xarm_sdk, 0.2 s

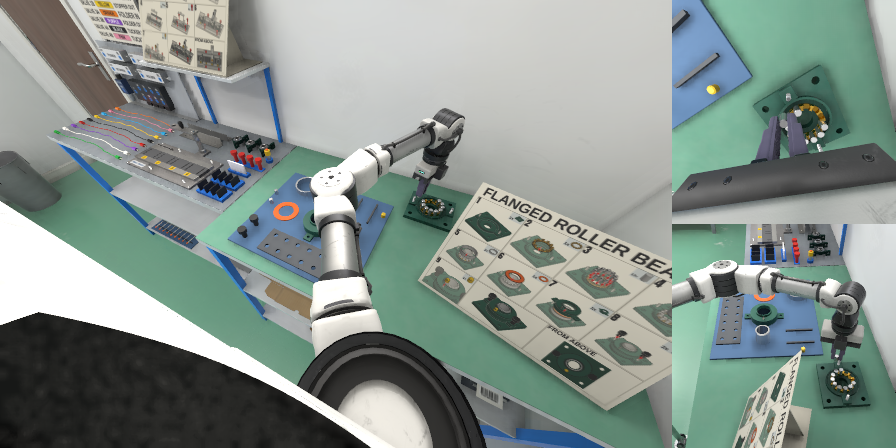R 869 24 939, 0 0 -100, 95 -32 0, 12. Base. Head 26 50. Camera 240 34 1439, 58 28 -77, 44 -90 0
arm.set_servo_cartesian([869.5, 23.5, 939.2, -179.9, 0.2, 71.1])
arm.set_gripper_position(89)
base.move(0.0, 0.0, 0.0)
head.move(25.8, 49.9)

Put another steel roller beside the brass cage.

arm.set_servo_cartesian([904.7, -14.9, 934.6, -180.0, -0.1, 73.2])
arm.set_gripper_position(60)
base.move(-0.2, 0.1, 0.0)
head.move(25.7, 49.9)
